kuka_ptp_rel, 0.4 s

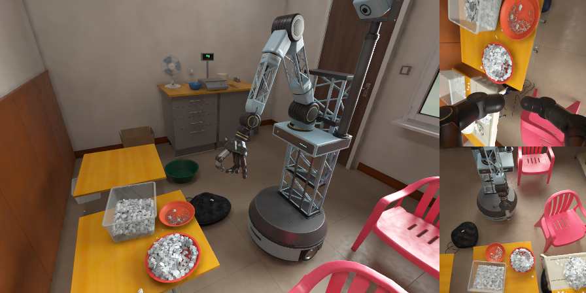R joints -4 25 10 131 -155 9 -23, 676 131 345, 53 11 -84, -83 -11 -54, 21, tips 0 -23 158, 30 124 157, 0 21 160, -30 124 157. Torso joints 450. Camera 1100 892 923, -41 -79 -45, -89 45 3

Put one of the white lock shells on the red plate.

PTP_REL {A1 0.13, A2 0.12, A3 0.14, A4 0.00, A5 -0.02, A6 0.13, A7 -0.02}
GRIP(20.9)
SET_torso({t1 -33.6})
